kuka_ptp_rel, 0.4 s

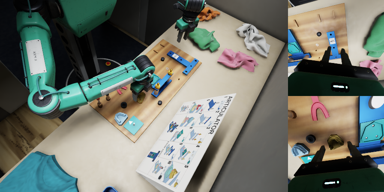R joints 77 34 -84 105 79 -92 71, 556 -120 856, 1 -1 -100, 3 100 -1, 77. L joints 98 53 -95 113 94 -90 39, 534 254 951, 0 1 -100, 35 94 1, 33. Torso joints 570. Base. Camera 805 -487 1612, -26 42 -87, 77 63 7

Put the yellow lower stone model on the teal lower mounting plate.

R: PTP_REL {A1 -1.93, A2 -0.08, A3 -0.92, A4 -0.75, A5 -2.06, A6 1.70, A7 -0.48}
